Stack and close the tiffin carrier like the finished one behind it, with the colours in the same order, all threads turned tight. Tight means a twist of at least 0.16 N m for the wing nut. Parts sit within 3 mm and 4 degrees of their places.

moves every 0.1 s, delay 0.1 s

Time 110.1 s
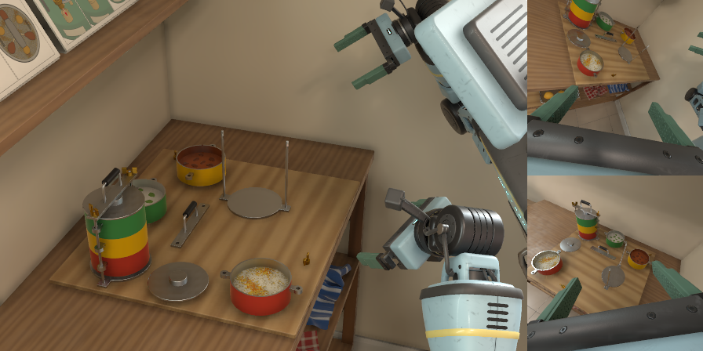C531 R545674642416554495474467591110e621711668 L549685508463555575569462561110e573710412

hold
R500501500 L500499500
Re501501498 L500496500e502492497
Re502501497 L500492500e504486495
R500501500e503500495 L501489500e505483494
Re504501494 L501487500e505482495
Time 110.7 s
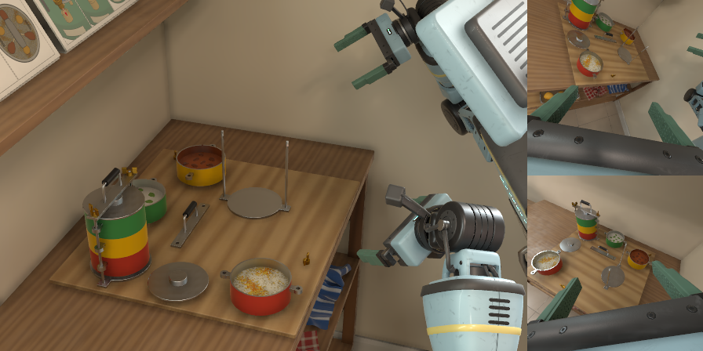C531 R545674642416554495474467591110e622711666 L549683508463554575569462561110e574705411

R499502500e504501492 L500484500500500501500e506479496
Re506500491 L500482500e507477496
Re507499490 L500480500e508475496
R500502500500500499500e508499489 L501479500e508475497
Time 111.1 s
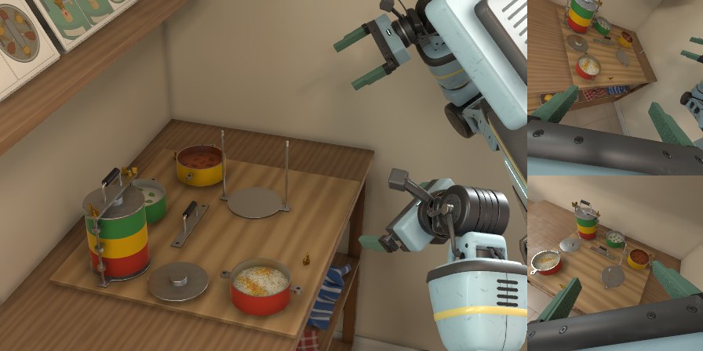C531 R545674642416554495474467591110e625711663 L549675508463554575570462561110e577695409

Re509498488 L501479500e509475498
Re510498487 L500480500e510475497
Re510497487 L500481500e511475497
R500501500e511496487 L500482500e512477498
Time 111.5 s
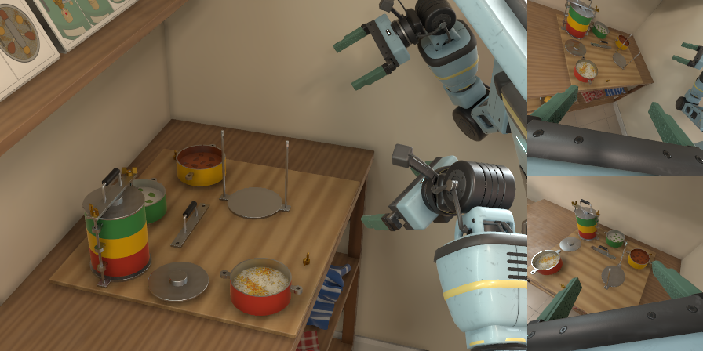C531 R545674642416554495474467591110e629710657 L549666508463554575570463561110e581683408

R500500500e511495488 L500484500e513479498
R500499500e509495490 L500488500e511482499
Re507496492 L499492500e509487499
R500500500500500500500 L499495500500500499500e506491500
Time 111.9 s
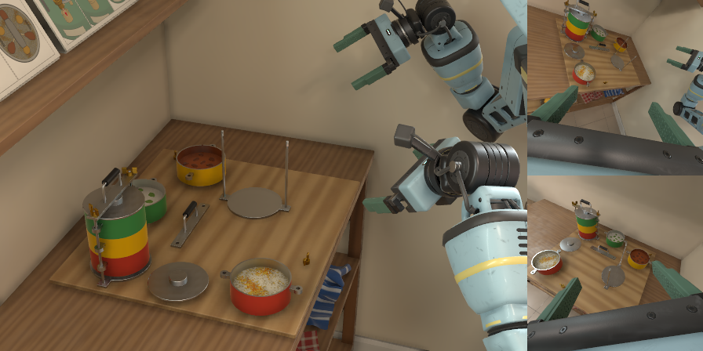C531 R545674642416554495474467591110e633708653 L549659508463554575570462561110e586676407

R500499500 L499497500e503495500
L499500500
L499500500500500500500
L500499500
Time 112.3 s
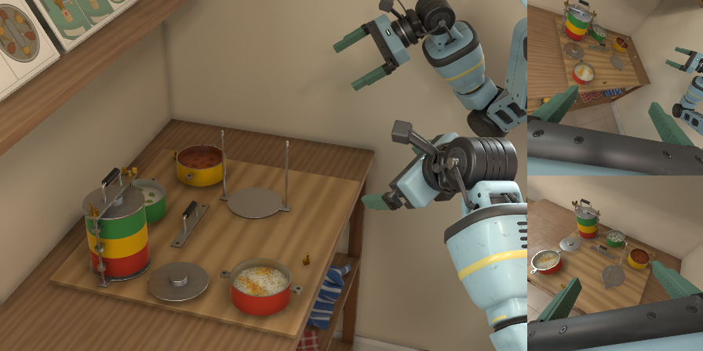C531 R545674642416554495473467591110e634708652 L549659508464555575569462561110e587675407

hold
hold
B502500500
B511498501
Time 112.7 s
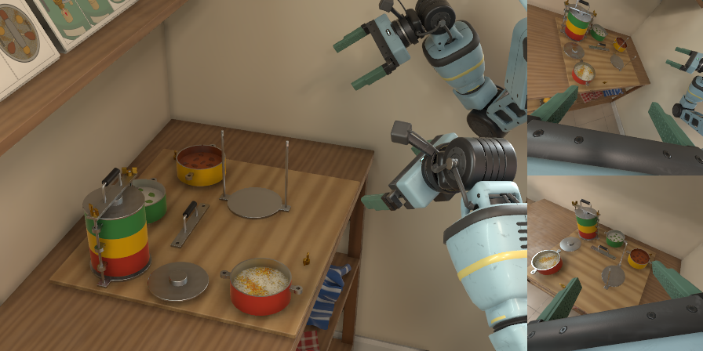C531 R545674642416554495474467591110e633708652 L549659508464555575569462561110e587675407

B525496502
B539494503
B550492504
B555491505
